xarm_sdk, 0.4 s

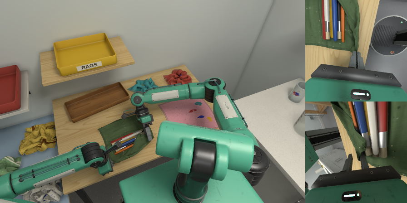R 445 -46 31, -67 1 -74, 74 0 -67, 23. L 379 172 34, 17 -24 -96, -98 0 -18, 2. Base. Camera -68 157 921, 61 -27 -74, -39 -92 1
right.set_servo_cartesian([444.8, -45.7, 30.7, -138.1, -0.1, 89.6])
right.set_gripper_position(182)
left.set_servo_cartesian([379.4, 172.4, 33.9, -169.4, -13.6, -92.8])
left.set_gripper_position(17)
base.move(0.0, 0.0, 0.0)

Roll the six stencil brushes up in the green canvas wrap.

right.set_servo_cartesian([447.8, -45.6, 27.7, -138.7, -0.2, 89.6])
right.set_gripper_position(89)
left.set_servo_cartesian([379.5, 172.3, 33.8, -169.4, -13.6, -92.8])
left.set_gripper_position(24)
